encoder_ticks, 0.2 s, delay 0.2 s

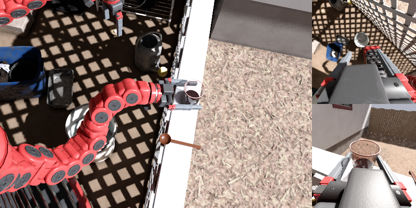R joints -16 9 8 29 -29 -27 30, 745 -226 1262, 86 -45 -24, -46 -89 0, 80. L joints 47 37 -29 5 21 -40 20, 655 170 1273, 0 0 -100, 0 -100 0, 80. Torso joints 863. Camera 284 -531 2230, 30 32 -90, 83 -56 8
1866,2154,2141,2379,1713,1739,2394,80,2585,2469,1718,2105,2283,1594,2271,80,863

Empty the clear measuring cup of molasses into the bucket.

1865,2155,2141,2378,1713,1738,2392,72,2584,2469,1718,2105,2283,1594,2271,80,863
